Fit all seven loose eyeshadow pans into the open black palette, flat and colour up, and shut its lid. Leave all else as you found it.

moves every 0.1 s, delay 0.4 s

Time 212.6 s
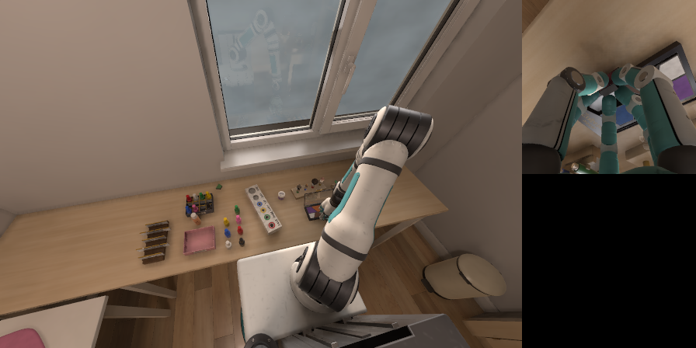C551 R590719353500600500481500598014t500486647i518494647m508512648r490514647l480494648e574559325

hold
Rm497495498l505502499
Ri495502498m498496498r502496498l505502498
hold
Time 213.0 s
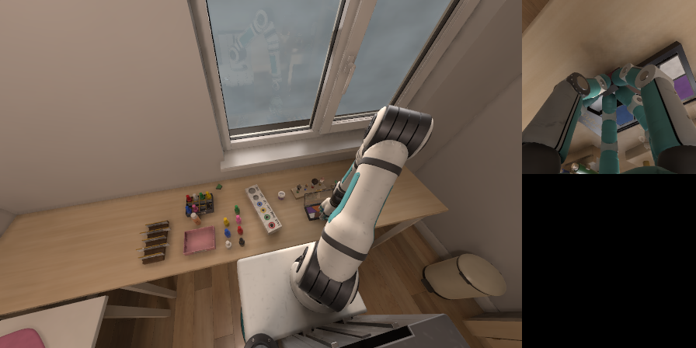C551 R590719353500600500481500598011t500489647i517494647m508512647r492512647l481494646e574559325

hold
R500498499
R500497499
R501496495
R502497489
R503498485
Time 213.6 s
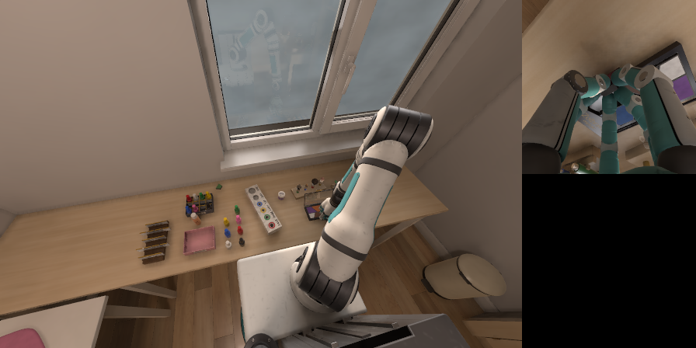C551 R590719353500600500481500598010t500489647i517494647m508512647r492512647l482494647e574559325

R503499482m499495498r501496498
R503499481
R503499481
R503499484
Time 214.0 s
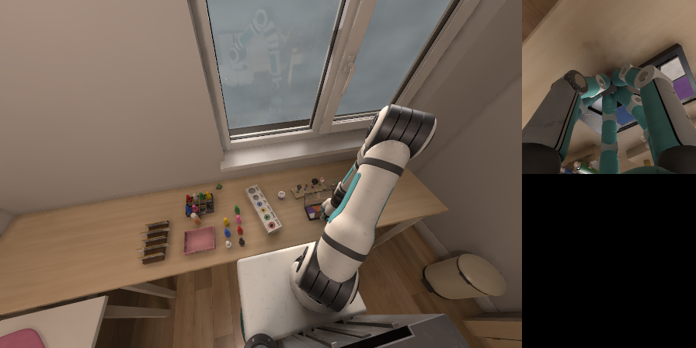C551 R591718351500600500481500598010t500489647i517494647m507512647r492512647l482494647e574558324

R502500487
R501501493
R500502497
hold
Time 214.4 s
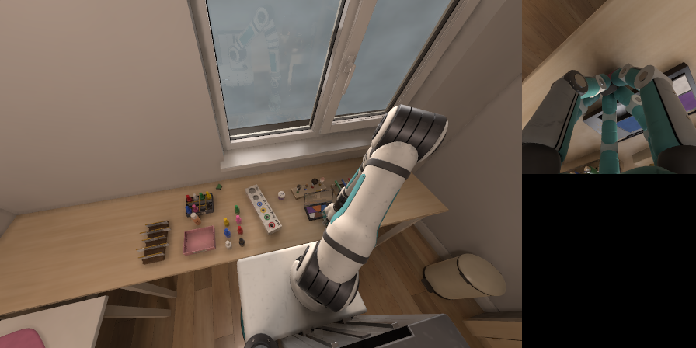C551 R592717344499600500481500598010t500489647i517494647m508511647r492512647l482494647e577557321

hold
hold
Rt500502499i497501499m500498499r500498499l502501499
Rt500501500i499500500m500499500r500499500l501500500
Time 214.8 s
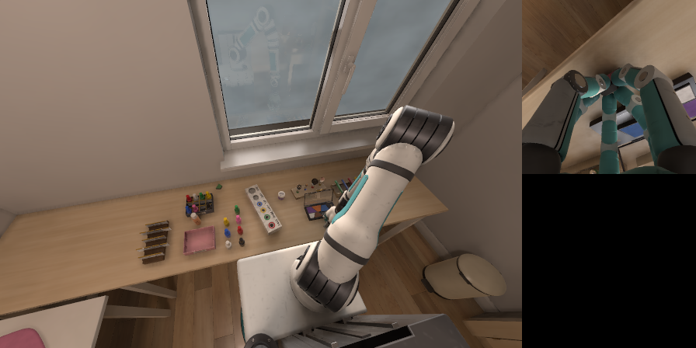C551 R592718340500600500481500598010t500489647i517494647m508511647r492512647l482494647e578557320

Rt500499500i501500500m500501500r500501500l499500500
Rm501501500r499501500
Rt500499500i501500500l499500500
Rt500498500i502500500m501501500r499501500l499499500
Rt500495500i505498500m503504500r497504500l495498500
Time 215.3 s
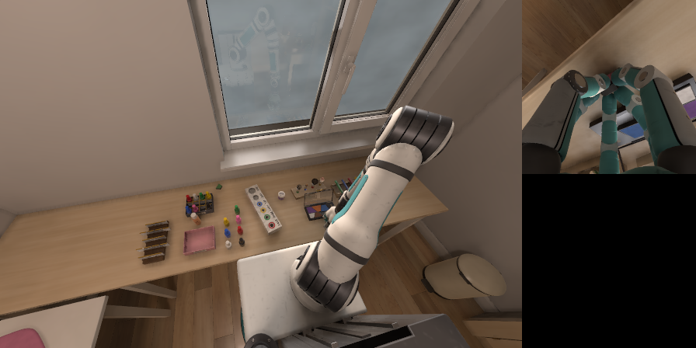C551 R592718340500600500481500598011t500488647i517494647m508512647r492512647l481494647e578557320

Rt500490500i507498500m505506500r495506500l492498500
Rt500488500i509497500m507508500r493508500l490497500
Rt500488500i510497500m507509500r493509500l490497500
Ri506498500r495506500l494498500
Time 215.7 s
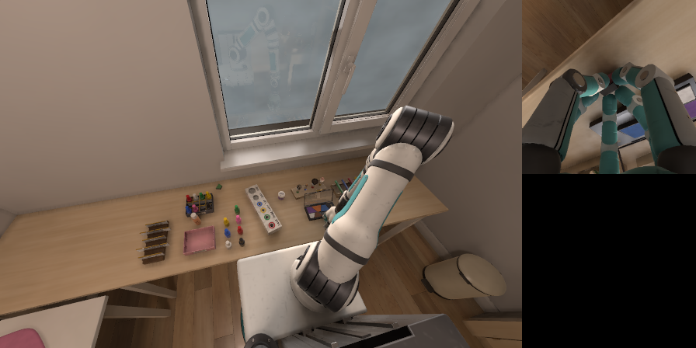C551 R592718340500600500481500598014t500487647i519494647m509513647r491513647l480494647e578557320

hold
Ri499500499l501500499
hold
R499499502l503501500
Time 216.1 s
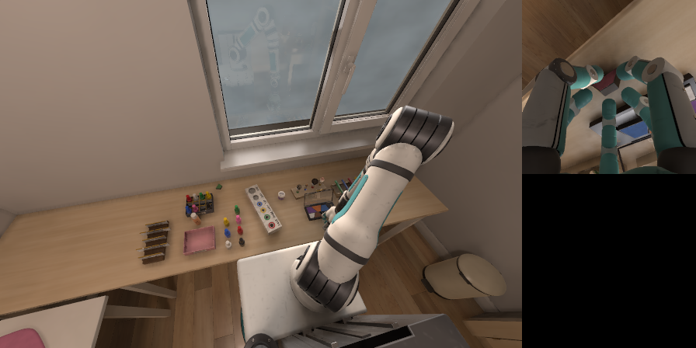C551 R592718340500600500481500598035t500474647i527491647m515520647r485521647l471491647e578557320

R498499508
R497499512
R498499512
R498499511
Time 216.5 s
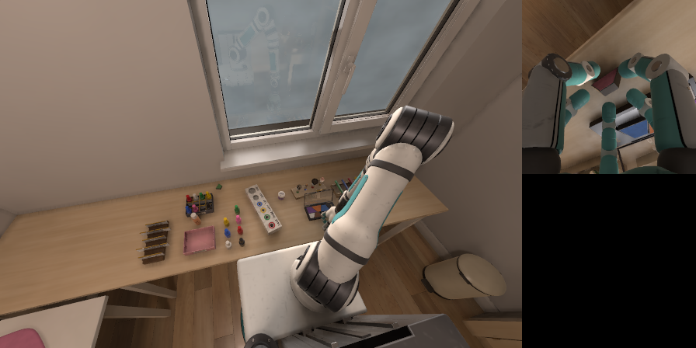C551 R592718341500600500481500598044t500470647i529490646m518524647r482524647l469490646e578557320

R498499509
R499497505
R500494498
R501491492
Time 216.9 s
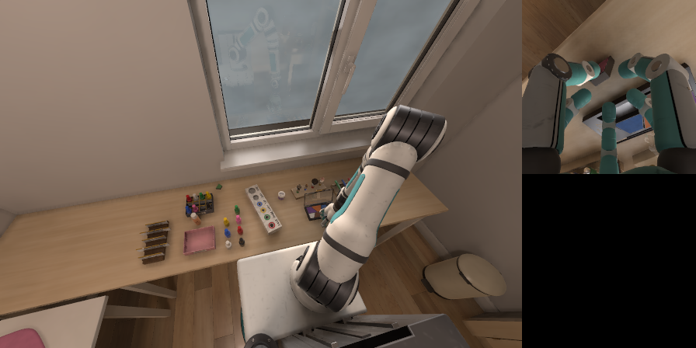C551 R592718345500600500481500598044t500470647i529490646m518524647r482524647l471491647e576557321

R502489488
R502492489
R501496493
hold
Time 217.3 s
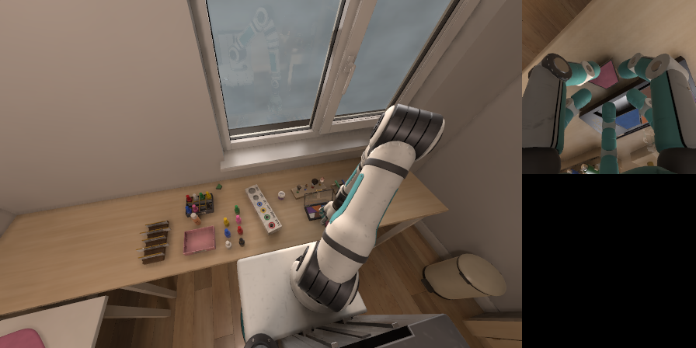C551 R591717346500600500481500598044t500470647i529490646m518524647r482524647l471491647e575557322

hold
hold
R500500500500504500500t500503500i497501500m498498500r502498500l503501500
R500500500500510500500t500504499i497501499m497496499r502497499l504501499
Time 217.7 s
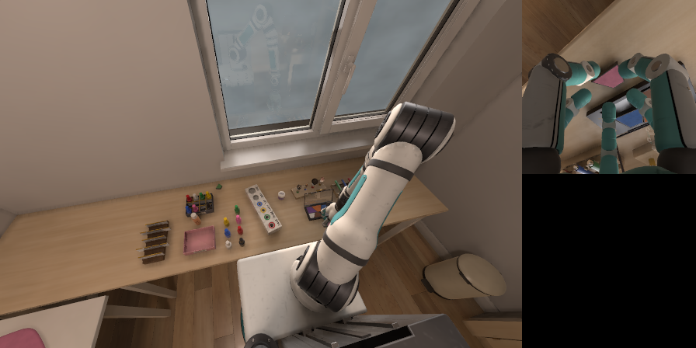C551 R592714343500600500481500598044t500470647i529490646m518524647r482524647l471491647e575554318

R500500500500518500500t500505498i496502499m497495498r503496498l505502498
R500500500500525500500t500501500i499501500m500499500r501499500l501500500
R500500501500532500500
R500500501500536500500t500498501
R500500501500538500500
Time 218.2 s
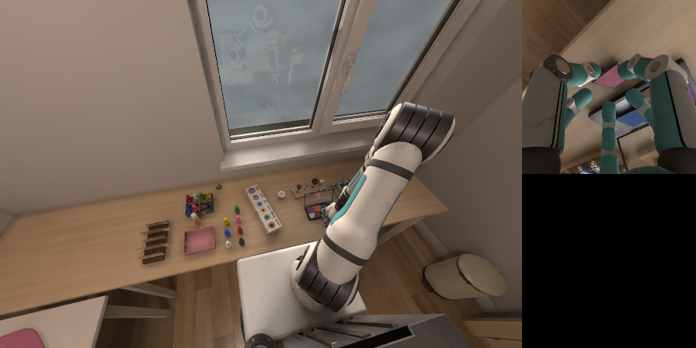C551 R592714343500600500488500599040t500473647i527491646m516523647r483523646l473491647e575554318

R500500501500540500500
R500500501500541500500
R500500500500541500500
R500500500500541500500
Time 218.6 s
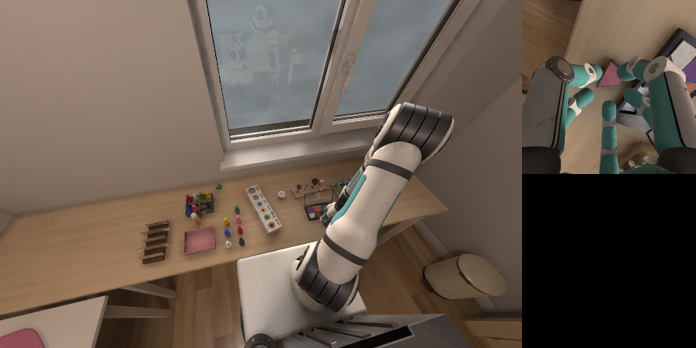C551 R592714344500600500531500595037t500474647i526492646m516521646r484522646l474491647e575554319

R500500501500539500500
R500500501500536500500
R500500500500532500500
R500500500500525500500
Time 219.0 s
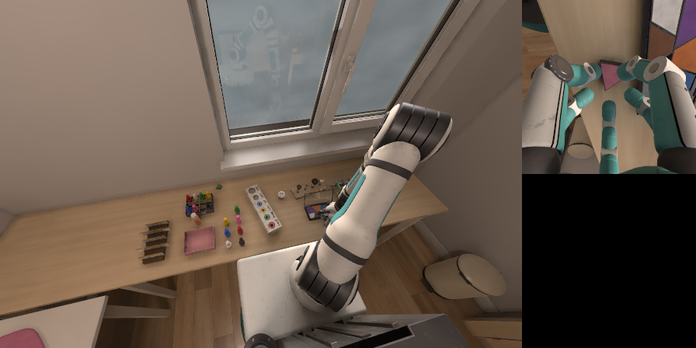C551 R592715344500600500579500561038t500473647i526492646m516522647r484522646l474491647e575555319

R500500500500518500500
R500500499500512500500
R500500499500507500500
hold
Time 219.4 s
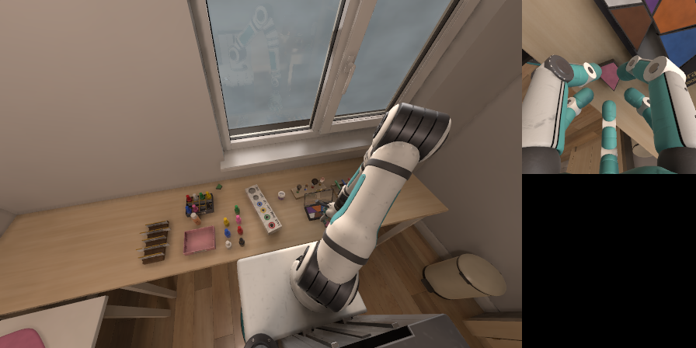C551 R592715345500600500599500512038t500473647i526492646m516522647r484522646l474491647e575555320

hold
R499508499t500502500i499500500m499499500r501499500l502501500
R500516499t500502499m498498499r501498499l502501499
R500516500t500506498i494502498m495494497r504494497l507503497
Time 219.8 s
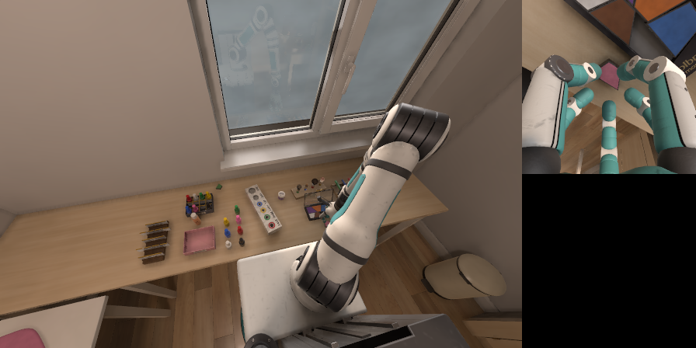C551 R592715345500600500600500492038t500473647i526492646m516522647r484522646l474491647e576555320

R500511500t500501500i498500500m499499500r500499500l501500500
R500506499t500502499i498500499m499498499r501498499l503501499
R500502499501501500500t500498501i501499502m502502502r499502502l498499502
Ri501500501
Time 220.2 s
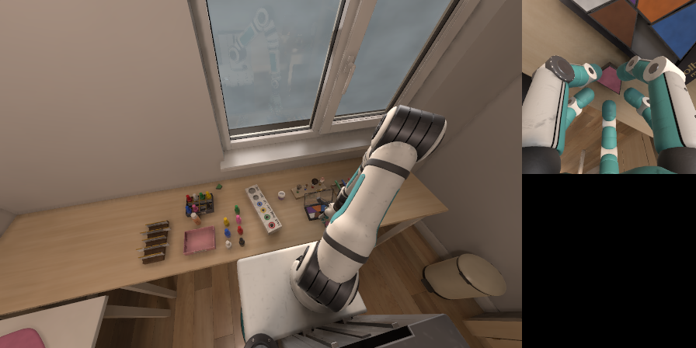C551 R592719345500600500600500492036t500474647i526492646m515521646r485521646l475492647e577558322

Rt500500501m500501501l499500501
Rt500504500i497501500m498497500r502497500l504501500
Rt500505500i495502500m497496500r503496500l505502500
Rt500505500m497496500r503496500l505502500
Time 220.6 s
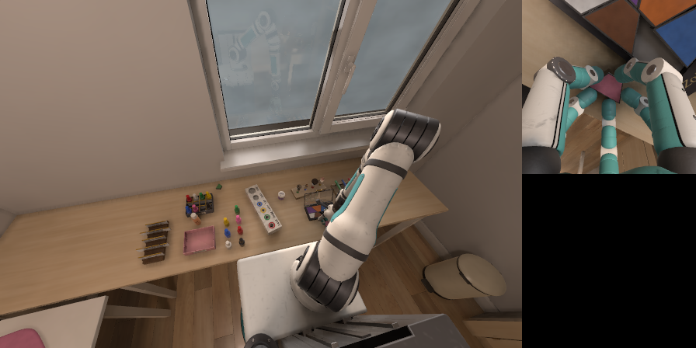C551 R592722345500600500600500491030t500476646i523492646m514518645r486519645l478493646e578561324

Rt500501499i499500499m499499499r501499499l502501499
Rt500504498i495502497m496495497r504495497l506502497
Rt500506496i492502495m495493495r505493495l508502495
Ri493502497r505494497
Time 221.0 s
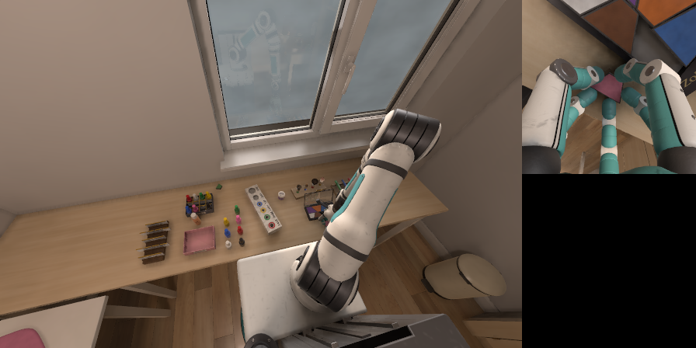C551 R592722345500600501600500491029t500478647i522493647m514518647r486519647l479493647e578561324

Rt500504498r504496498l506500498
Rt500502499i495502498r505496497l506501497
Rt500502499i493502497m495495497r505495496l508501496
R500500499t500503498i492503496m494494496r506494495
Rm494493496l509502496
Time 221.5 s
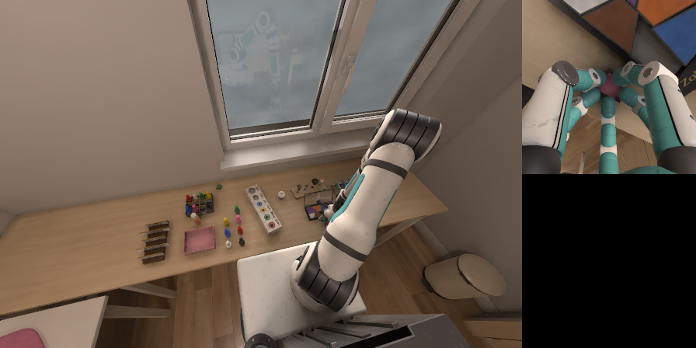C551 R592722346500600501600500491022t500482644i519494645m512515645r488515645l482495645e578561324

R499499499l509501496
Rt500504499
R500498499
R500497499
R500495499
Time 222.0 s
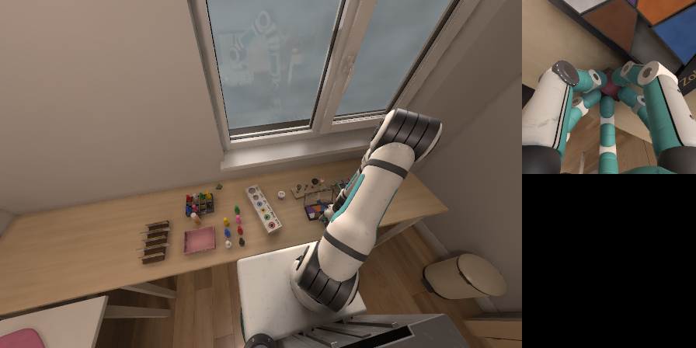C551 R592722345500600501600500491021t500482644i519493645m512515645r487513645l482496645e578560324

R500494499
R500495500
hold
hold
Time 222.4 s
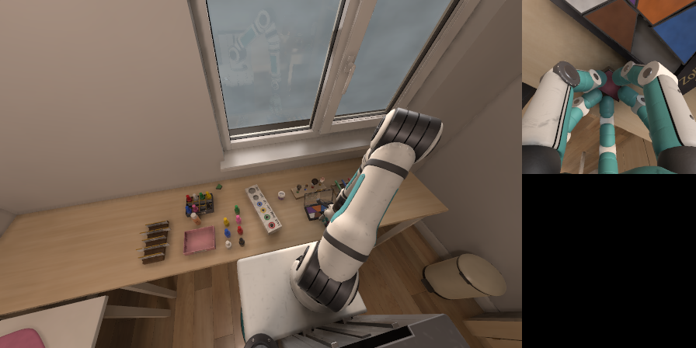C551 R592721345500600500600500491020t500482645i519494645m512514645r487513644l483497645e578560323

hold
R500498499
R500497499500499500500
R500495499500496500500
R500494500500492500500
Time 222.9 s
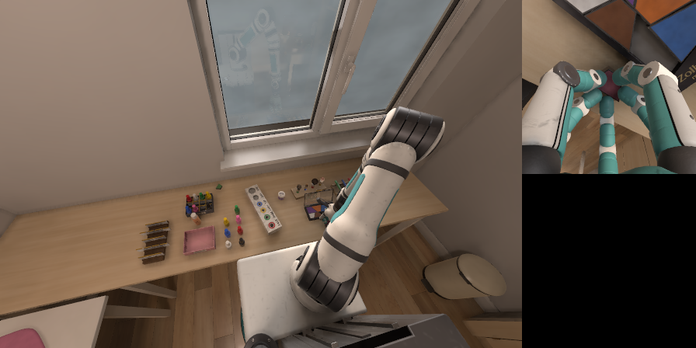C551 R592720345500600500600500491020t500482645i519494645m512514645r487513644l483497645e577559322

R499494501500484500500
R499495502500476500500
R499495503500471499500
R499496504500468499500
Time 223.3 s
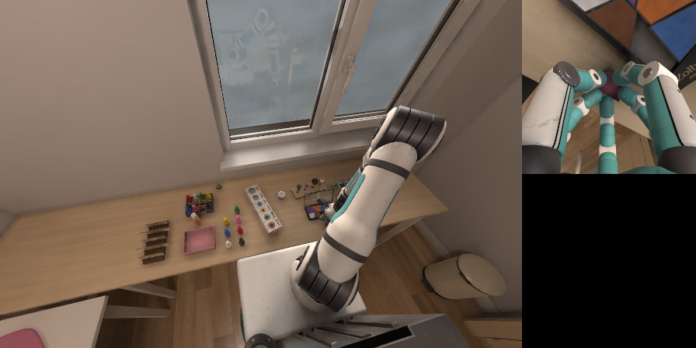C551 R592718345500600500600500495020t500482645i519494645m512514645r487513644l483497645e577558322

R499497505500466500500
R500497505500464500500
R499498505500463500500
R498498505500462500500
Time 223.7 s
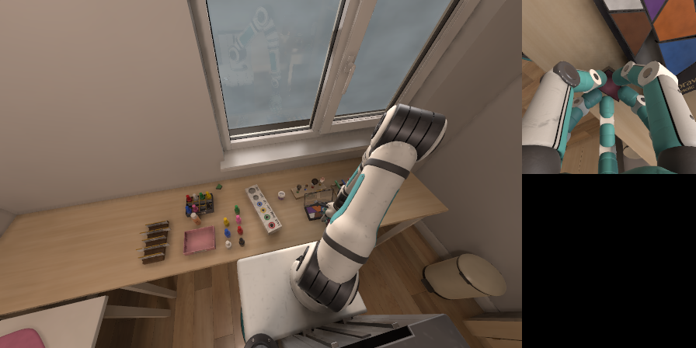C551 R592716347500600500595500531020t500482645i519494645m512514645r487513644l483497645e576557321

R499499505500460500500
R499499505500459500500
R499499505500459500500
R499499506500459500500
